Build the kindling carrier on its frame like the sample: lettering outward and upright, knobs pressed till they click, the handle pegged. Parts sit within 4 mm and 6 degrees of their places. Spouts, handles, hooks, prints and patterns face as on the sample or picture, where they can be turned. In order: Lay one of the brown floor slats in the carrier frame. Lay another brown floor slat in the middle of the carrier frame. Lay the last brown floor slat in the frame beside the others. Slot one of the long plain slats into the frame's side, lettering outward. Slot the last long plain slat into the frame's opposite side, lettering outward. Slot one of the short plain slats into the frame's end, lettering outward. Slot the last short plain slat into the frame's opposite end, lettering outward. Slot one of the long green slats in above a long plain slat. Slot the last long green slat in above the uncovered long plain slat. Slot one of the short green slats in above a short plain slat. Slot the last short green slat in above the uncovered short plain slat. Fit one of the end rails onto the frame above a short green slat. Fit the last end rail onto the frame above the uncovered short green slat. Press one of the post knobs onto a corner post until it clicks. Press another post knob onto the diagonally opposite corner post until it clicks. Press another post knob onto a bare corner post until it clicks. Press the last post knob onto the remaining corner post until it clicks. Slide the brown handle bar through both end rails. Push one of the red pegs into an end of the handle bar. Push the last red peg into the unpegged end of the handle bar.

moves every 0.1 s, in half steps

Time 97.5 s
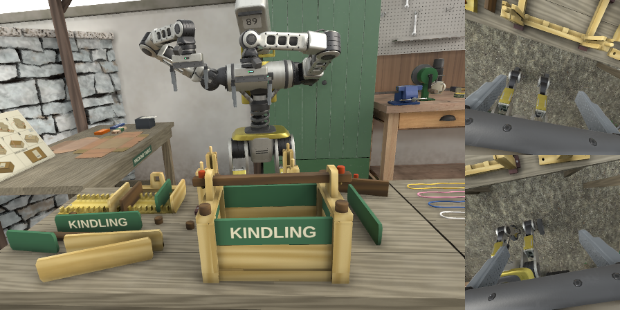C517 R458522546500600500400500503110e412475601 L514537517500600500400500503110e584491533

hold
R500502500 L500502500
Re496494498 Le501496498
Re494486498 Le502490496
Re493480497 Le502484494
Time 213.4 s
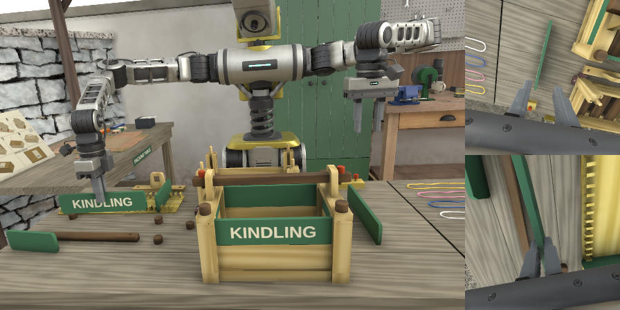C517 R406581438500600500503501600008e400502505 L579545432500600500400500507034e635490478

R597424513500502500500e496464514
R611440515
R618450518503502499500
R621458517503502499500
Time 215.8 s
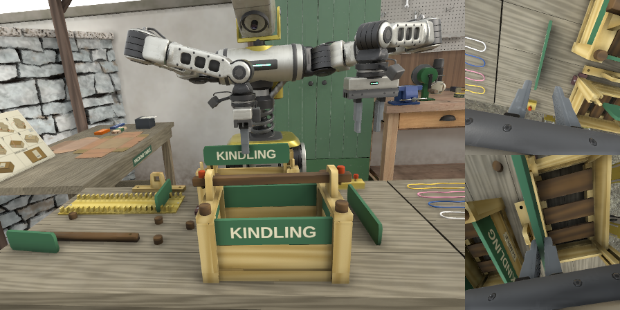C517 R505561452500600500509500600008e438485470 L579545432500600500400500507034e635490478

R500536500
R500536500500500500500
R500538500
R500546500
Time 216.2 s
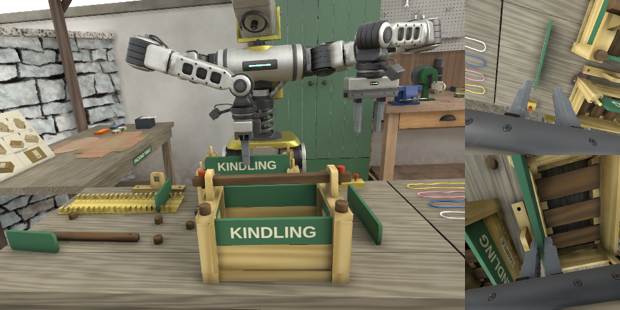C517 R505569452500600500510500600008e439489468 L579545432500600500400500507034e635490478

R498552499e508522492
R500544500
R500530500
R500514500
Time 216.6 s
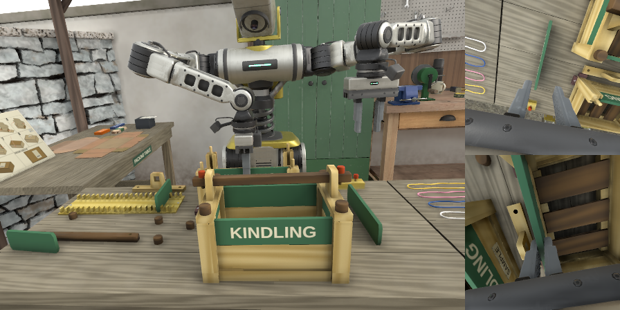C517 R505578452500600500510500600008e440494467 L579545432500600500400500507034e635490478

hold
hold
R500502500500500500519
hold
hold
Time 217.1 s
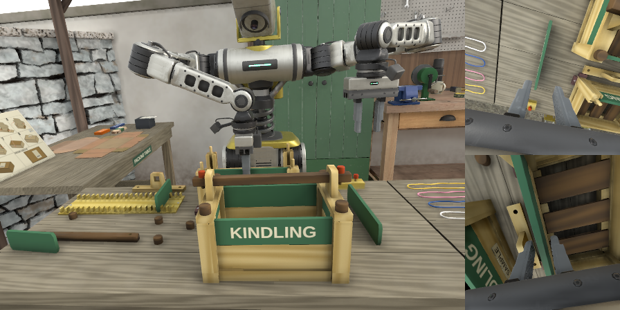C517 R505578452500600500510500600027e440494467 L579545432500600500400500507034e635490478

hold
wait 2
R500478500 L501520498501500498497
R496456500 L501546498
R484450497 L502576501500500500500
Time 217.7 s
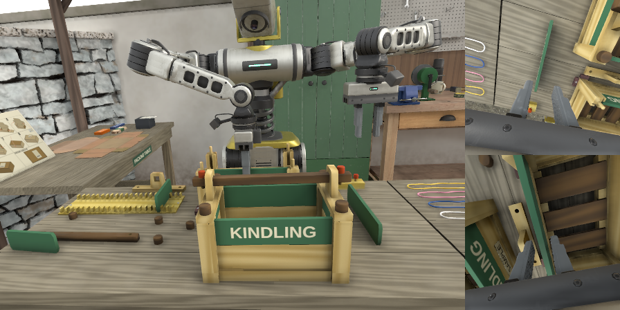C517 R504574452500600500510500600027e439492467 L579550431501600500400501507031e635491477

R466454494 L502598501
R429458489500502500500 L503612499e494532489
R397462486500504500506 L501612498
R378468485500506500500 L498598499
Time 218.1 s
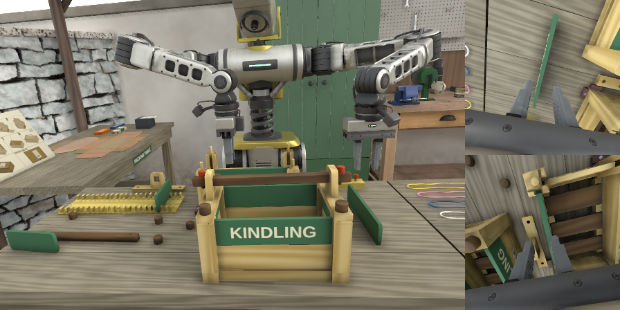C517 R490564450500600500511500599033e426487476 L580573431500600500400500507031e634499475

R374472483e418492574 L499580502
R373476483502504501500 L502556501
R373476481502506501500 L500536500
R373478483 L498518499
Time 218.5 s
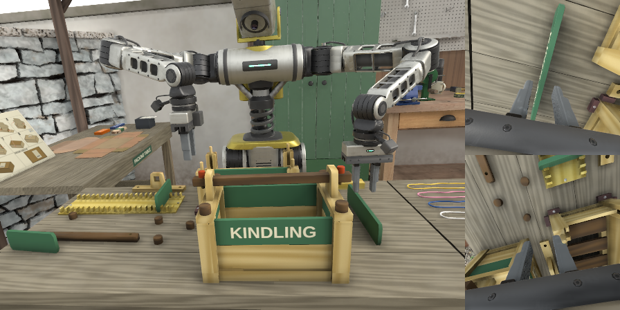C517 R463559446501600500515500599033e409487492 L580586431500600500400500507031e632504473

R373476483499504502500
R373476483499504502500e466506559
R373476481499504502500
R373476481499504502500
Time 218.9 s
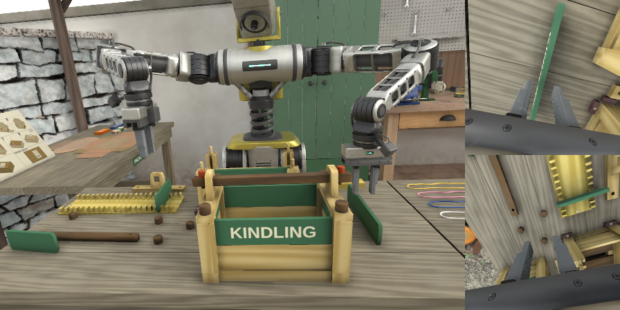C517 R435553442501600500518500598033e401490505 L580587431500600500400500507031e632504473

R373476481501506503500
R373476483
R377478482499504502500
R392480484e501494498
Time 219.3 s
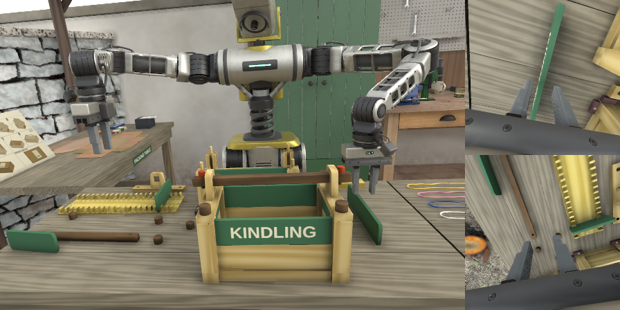C517 R408548438500600500521500598033e399491510 L580587431500600500400500507031e632504473

R410484486500504500500
R437488489
R459494493
R480496496
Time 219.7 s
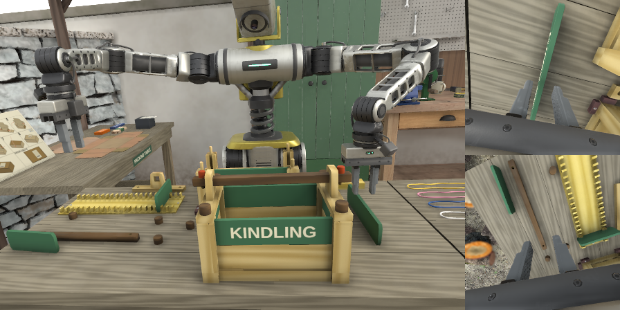C517 R393546436501600500523500597033e400490508 L580587431500600500400500507031e632504473

R494498498
R501500498499500502500
hold
R500500500 L500502500
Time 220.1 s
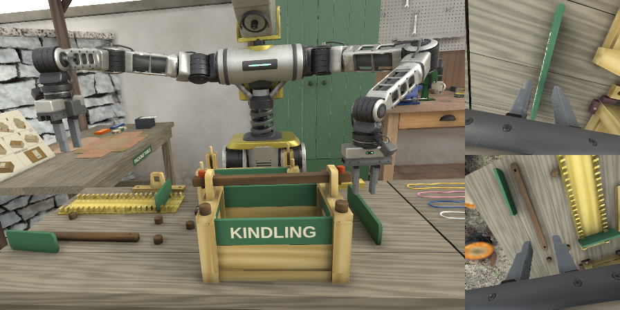C517 R392546436500600500523500597033e400490508 L580587431500600500400500507031e632504473

L500514500
L500528500
L500540500
L501542498
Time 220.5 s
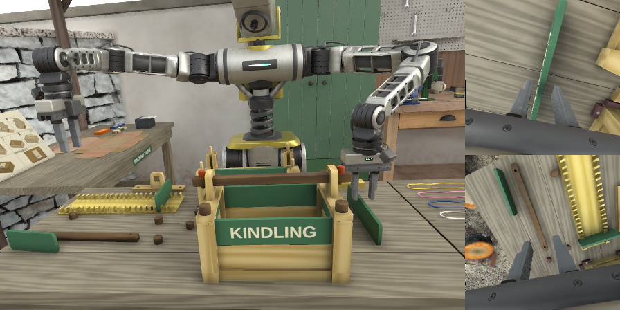C517 R392546436500600500523500597033e400490508 L580592431500600500400500507031e631507472

L502536501
L500524500
L500514500
L500506500
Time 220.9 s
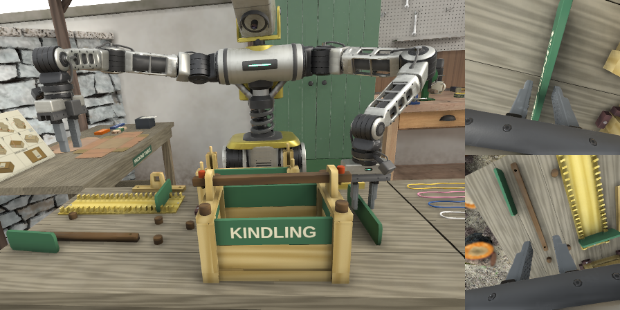C517 R392545436500600500523500597033e400490508 L580598431500600500400500507031e630509471

hold
L500500500
L500500500500500500468
hold
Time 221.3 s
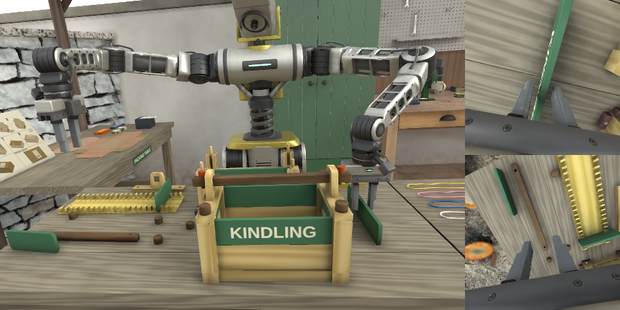C517 R392546436500600500523500597033e400490508 L580598431500600500400500507014e630509471

hold
hold
hold
hold
L500480500
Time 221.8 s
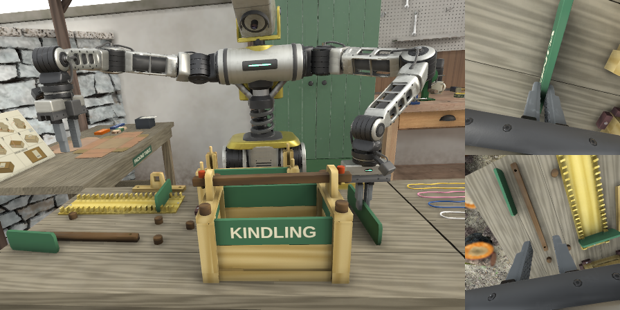C517 R392546436500600500523500597033e400490508 L580598431500600500400500507008e630509471

L499454502
L493424506500496500500
Re500502500 L486404512500492500500e512456512
L473394521500484500500
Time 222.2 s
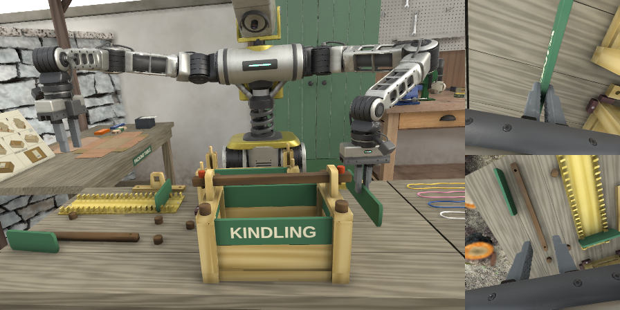C517 R392546436500600500523500597033e400491508 L579583432500600500400500504008e632503473

L459396535500474500500
L442410549502464501500
L428426561502456501500
L419448568500450500500
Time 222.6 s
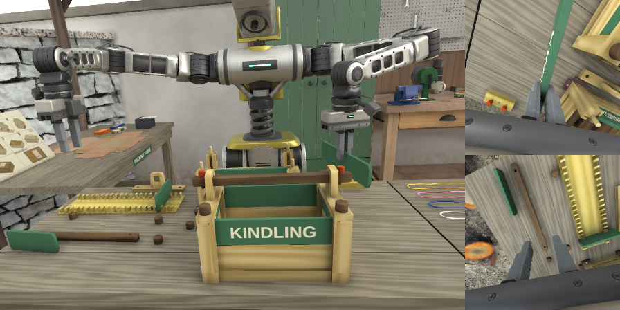C517 R392545436500600500523500597033e400491508 L567564442500600500402500479008e631495473

L412466573500446500500e451472462
L409478576502444501500e436470455
L408482578502442501500
L408484578500442500500
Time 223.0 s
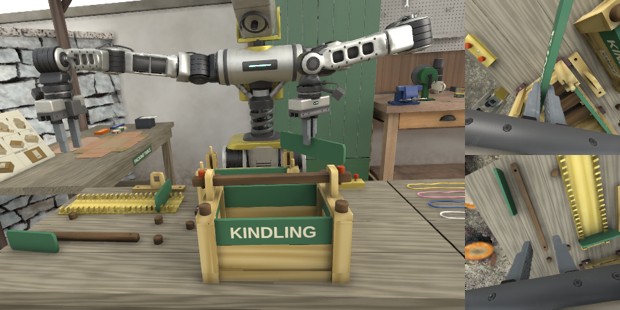C517 R392546436500600500523500597033e400491508 L548558459501600500418500442008e618489463

L408482578499442502500
L408484578499440502500
L410484579502440501500
L411486577502442501500e380472481
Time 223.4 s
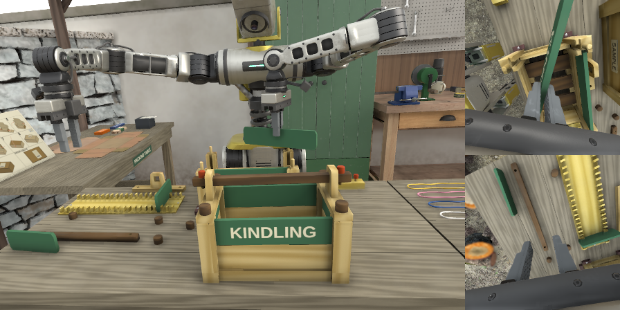C517 R392545436500600500523500597033e400491508 L528554476501600500450500413008e595485455

L412490573499444502500e381470493
L425498564499452502500
L439504552501460503500
L459510535502474501500
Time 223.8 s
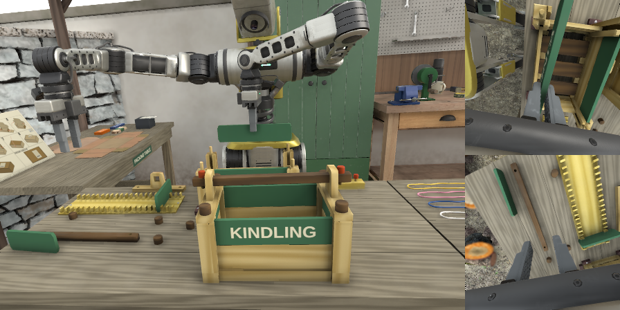C517 R392546436500600500523500597033e400491508 L512553490500600500484500401008e572480455

L477514518500486500500
L491512507500494500500
hold
L500500500
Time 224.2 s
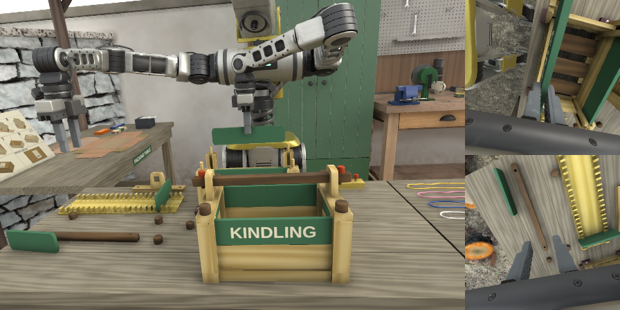C517 R392546436500600500523500597033e400491508 L508556492500600500490500400008e567481455

hold
L500502500
L500520500
L501538503
L501540503499498502500
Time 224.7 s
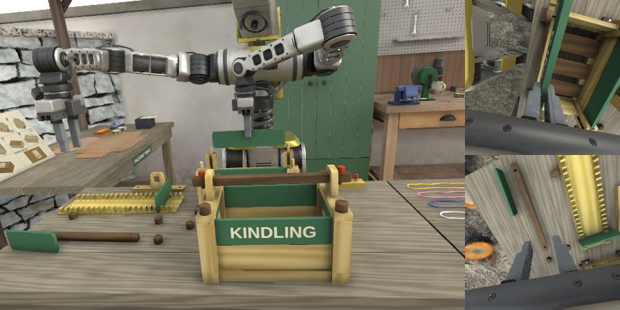C517 R392546436500600500523500597033e400491508 L508560492501600500490500400008e566483455

L500536500
L500536500
L500538500
L500546500
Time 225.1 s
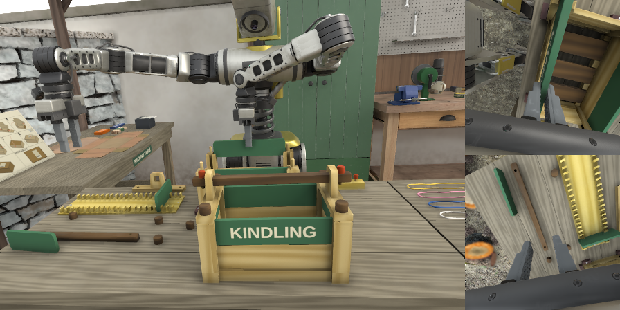C517 R392546436500600500523500597033e400491508 L509568493500600500491500400008e564487454

L500552500
L500544500
L500530500
hold
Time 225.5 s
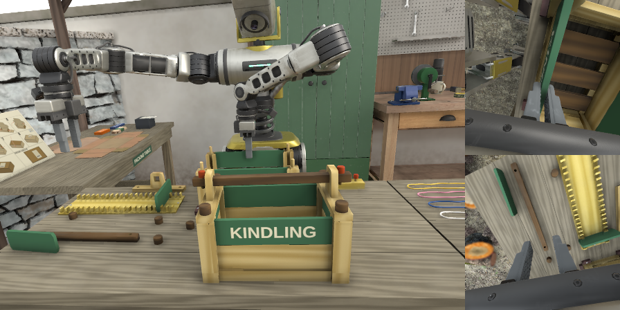C517 R392546436500600500523500597033e400491508 L508577493500600500491500400008e562493454

L500504500
hold
hold
L500500500
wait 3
L500500500500500500519
hold
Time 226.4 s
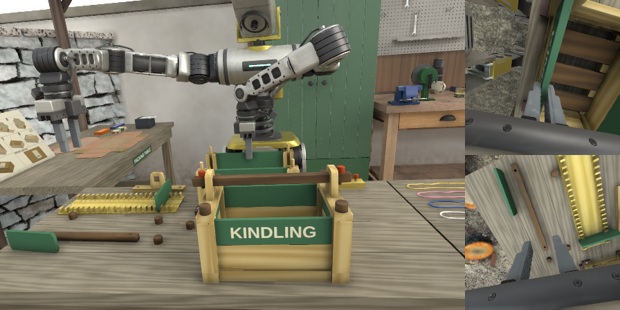C517 R392546436500600500523500597033e400491508 L508577493500600500491500400010e562493454

hold
hold
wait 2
R493514491498500504500 L500480500
R483532480496500509500 L501462498500502500500
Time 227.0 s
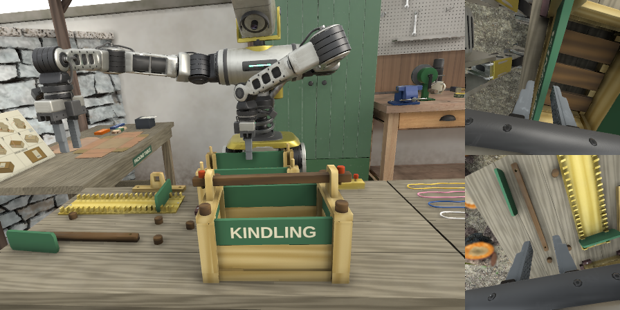C517 R392546435499600499523501597033e400491507 L508576493500600500491500400027e562492454

R473554467492500514500 L501456487500508500500
R464572456490500519500 L504456476500518500500
R458584451489500521500 L507456453500536500500
R458590450488500523500 L510456430500554500540
